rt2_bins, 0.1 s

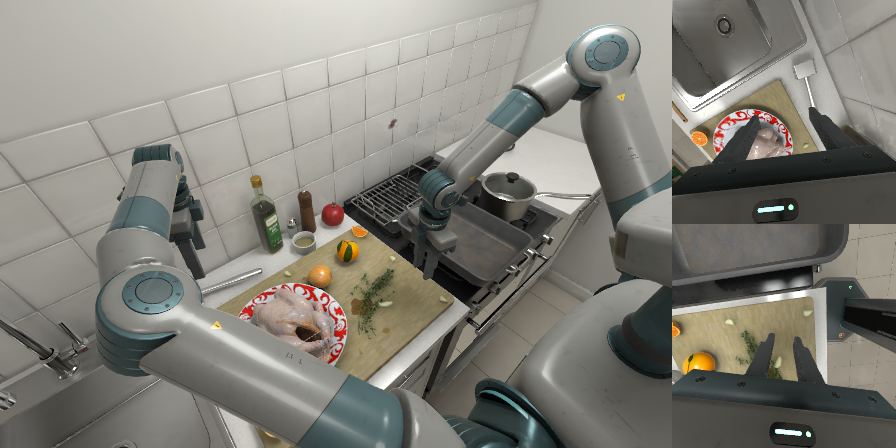R 443 -42 132, 0 -1 -100, -99 14 0, 35. L 698 457 233, -1 4 -100, 98 -22 -2, 91. Base. Camera 79 406 788, 66 -35 -67, -50 -86 -4

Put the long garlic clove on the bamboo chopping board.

0 127 139 122 128 128 115 186 139 136 115 129 127 134 74 128 128 128
